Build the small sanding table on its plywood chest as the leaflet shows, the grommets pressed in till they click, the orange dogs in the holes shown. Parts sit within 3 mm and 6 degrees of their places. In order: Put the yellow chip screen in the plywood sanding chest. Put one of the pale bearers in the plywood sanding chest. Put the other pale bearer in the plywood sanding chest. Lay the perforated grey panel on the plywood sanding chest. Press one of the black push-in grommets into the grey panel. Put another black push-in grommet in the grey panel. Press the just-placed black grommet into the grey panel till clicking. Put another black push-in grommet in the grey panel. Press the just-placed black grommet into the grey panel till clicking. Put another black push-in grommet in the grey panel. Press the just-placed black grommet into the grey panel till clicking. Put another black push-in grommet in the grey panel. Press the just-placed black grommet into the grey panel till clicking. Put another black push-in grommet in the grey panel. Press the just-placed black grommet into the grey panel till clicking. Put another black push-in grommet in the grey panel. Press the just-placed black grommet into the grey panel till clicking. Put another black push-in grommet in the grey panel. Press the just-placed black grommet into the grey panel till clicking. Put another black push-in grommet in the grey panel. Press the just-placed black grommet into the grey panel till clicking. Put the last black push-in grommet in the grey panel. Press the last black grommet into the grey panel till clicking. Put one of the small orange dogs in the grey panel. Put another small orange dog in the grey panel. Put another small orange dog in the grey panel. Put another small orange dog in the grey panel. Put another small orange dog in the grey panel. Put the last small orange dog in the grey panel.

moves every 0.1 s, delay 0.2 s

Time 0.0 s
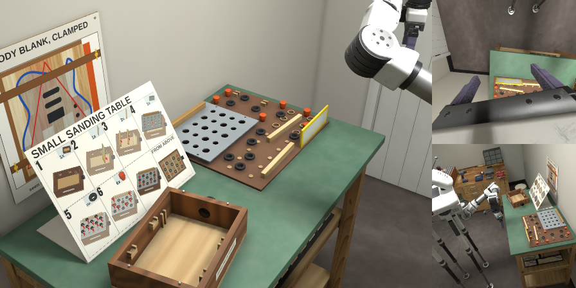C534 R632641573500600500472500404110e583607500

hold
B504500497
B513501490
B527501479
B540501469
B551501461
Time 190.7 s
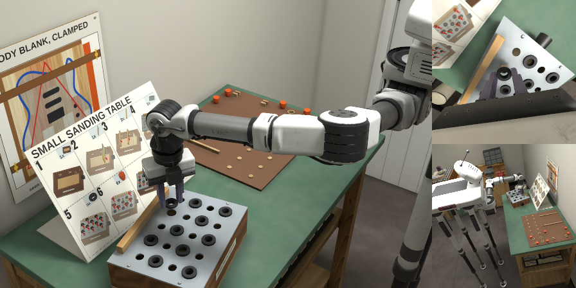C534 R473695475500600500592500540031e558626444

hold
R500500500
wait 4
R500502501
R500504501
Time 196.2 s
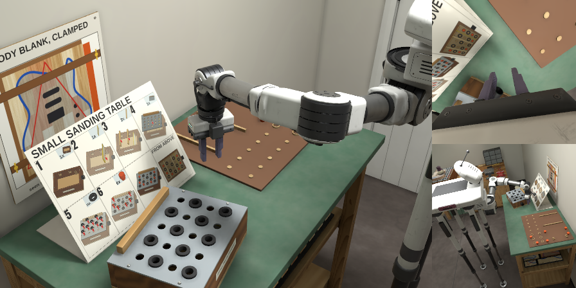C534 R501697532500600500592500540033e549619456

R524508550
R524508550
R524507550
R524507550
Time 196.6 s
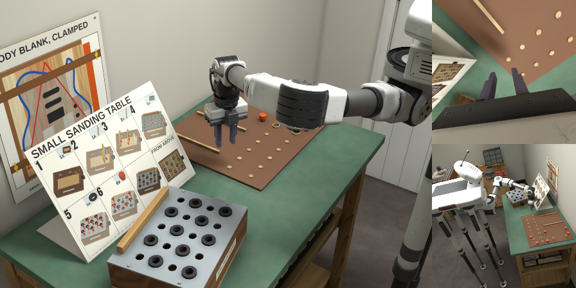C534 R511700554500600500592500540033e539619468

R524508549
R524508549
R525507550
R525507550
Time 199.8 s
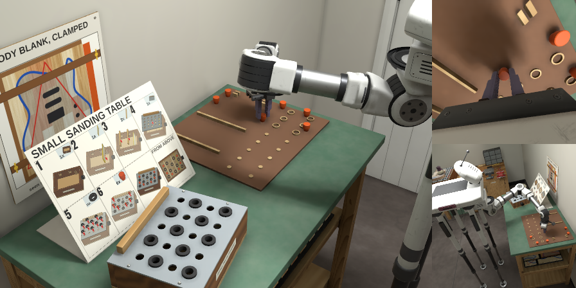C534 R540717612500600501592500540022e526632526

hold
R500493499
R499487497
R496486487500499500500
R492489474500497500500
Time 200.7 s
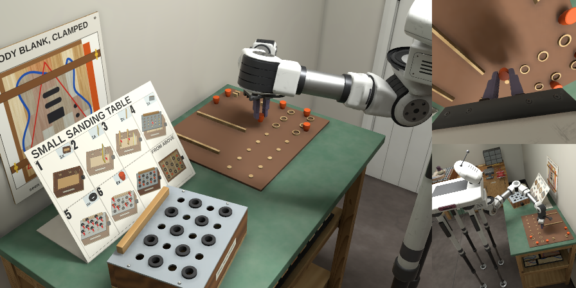C534 R535710596500600501589499546022e526625509

R484491447499493500500
R484491446500493500500
R485491446500494500500
R485491446499494500500
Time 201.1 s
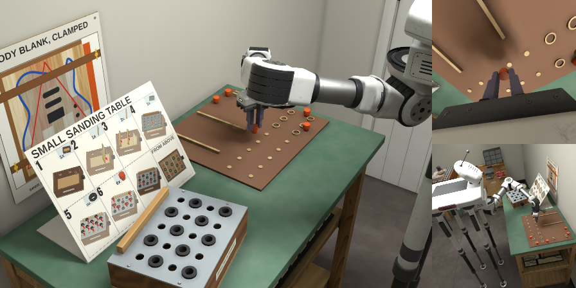C534 R529706573500600501584499555022e531620486

R484491447499493500500
R484491447499493499500
R484491446500493499500
R485491446500493500500
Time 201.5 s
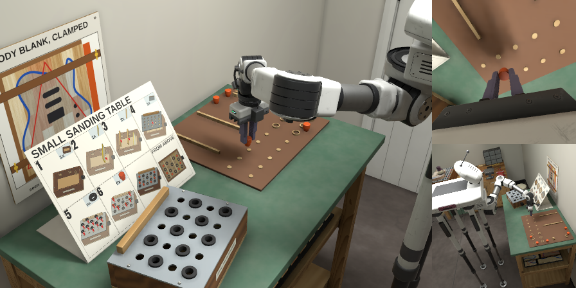C534 R521701547501600501577499564022e542616466

R485491446499494500500
R485491447499494500500
R484491447500493500500
R484491446500493500500
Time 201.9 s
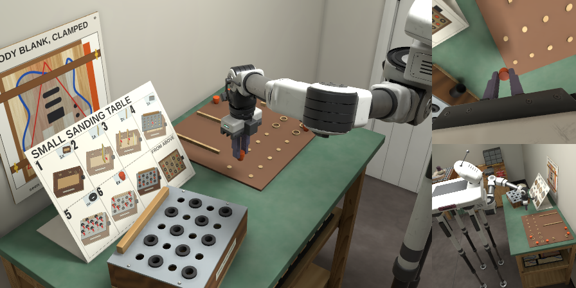C534 R516698527500600501571499570022e557614450

R484491446499493500500
R485491447499493500500
R485491447500494500500e525502484
R485492447500494500500e523504485
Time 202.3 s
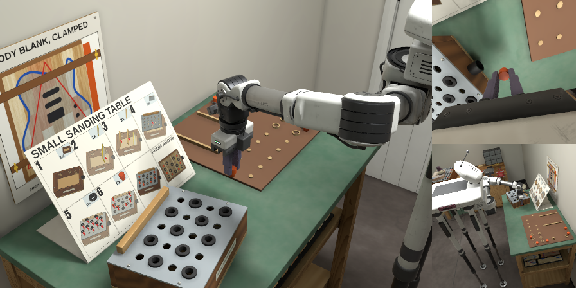C534 R509694504500600501564499577022e570613440

R485494446499493500500e519505488
R484497446499493500500e515505491
R484499446500493500500
R484499446500493500500
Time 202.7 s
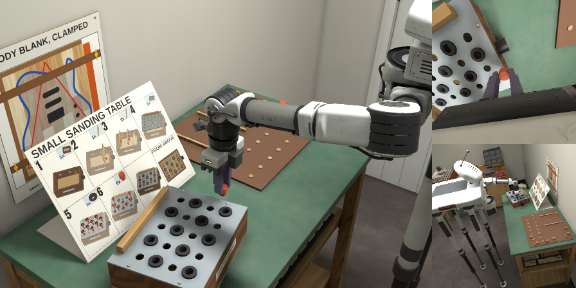C534 R502691478500600501555499584022e579615435

R485499446499493500500
R485500447499493500500
R485501448500493500500
R485501451500494501500
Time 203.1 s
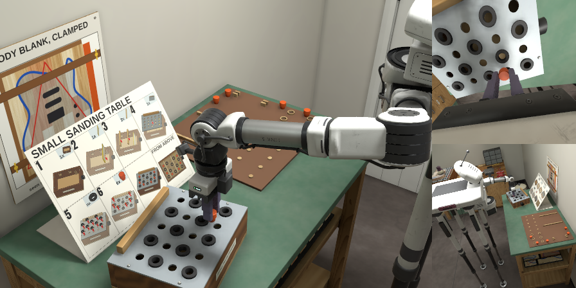C534 R495691455500600501546499589022e582618433

R489503462499496501500
R493505475499497500500
R496507488
R498506496
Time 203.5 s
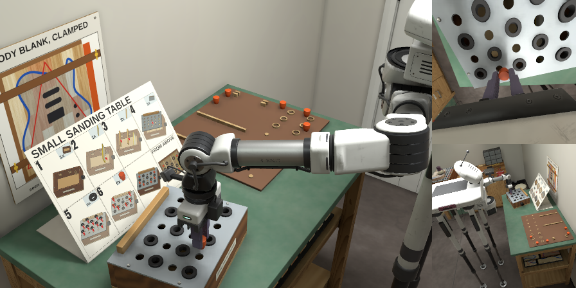C534 R491693441500600501540499592022e580622432

R500504500
R500501501
hold
hold
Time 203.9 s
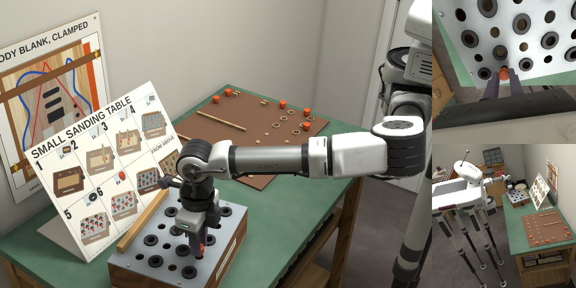C534 R491694440500600500540500592022e580623432

hold
R500503500
R500506501
R500508501
R500508500
R500508500
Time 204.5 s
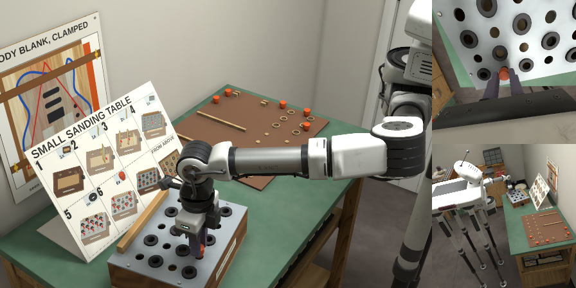C534 R491696441500600501540500592022e580624432

R500507500
R500504500
hold
hold
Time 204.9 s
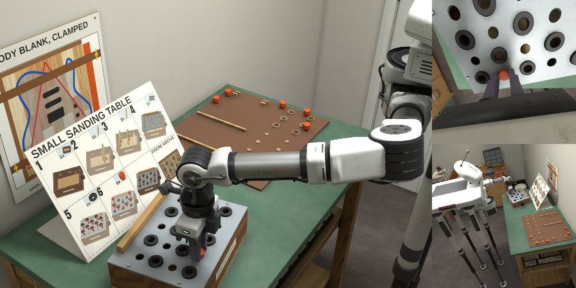C534 R491699441500600501540500592022e580625432

R500501500500500500510
R500501500500500500507
hold
hold
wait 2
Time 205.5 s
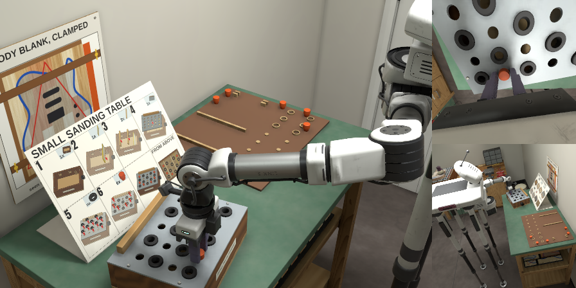C534 R491699441500600500540500592032e580625432

hold
hold
R500493500
R501486501500500500505
R504484508
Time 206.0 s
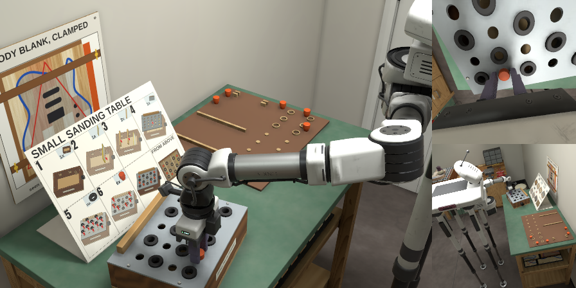C534 R491699441500600501540500592029e580625432

R509488517
R516493530
R522498540
R525501546
